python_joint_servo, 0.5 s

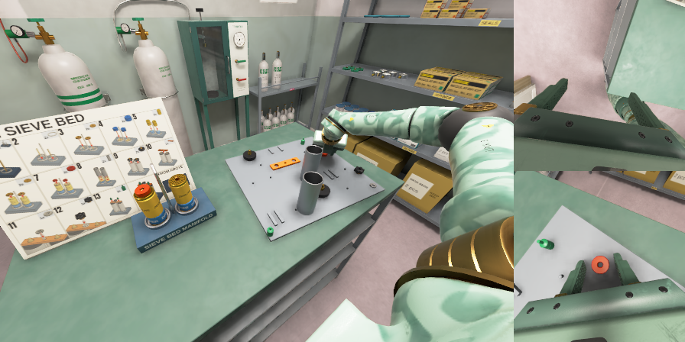R joints 112 74 -124 80 -133 62 54, 534 -639 25, 34 -42 -84, -78 -63 0, 51. L joints 156 74 -127 110 154 -127 78, 409 406 232, 0 0 -100, 0 -100 0, 110. Torso joints 275. Base. Head -34 40. Camera 162 -48 459, 63 -43 -65, -56 -83 0
right.servo_j([1.956, 1.299, -2.156, 1.390, -2.316, 1.087, 0.937])
right.gripper.move(0.051)
left.servo_j([2.721, 1.291, -2.217, 1.913, 2.688, -2.220, 1.363])
left.gripper.move(0.110)
torso.move(0.275)
base.move(0.000, 0.000, 0.000)
head.move(-0.598, 0.701)

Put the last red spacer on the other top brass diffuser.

right.servo_j([1.954, 1.297, -2.155, 1.384, -2.311, 1.085, 0.933])
right.gripper.move(0.000)
left.servo_j([2.721, 1.290, -2.216, 1.913, 2.688, -2.219, 1.363])
head.move(-0.596, 0.701)
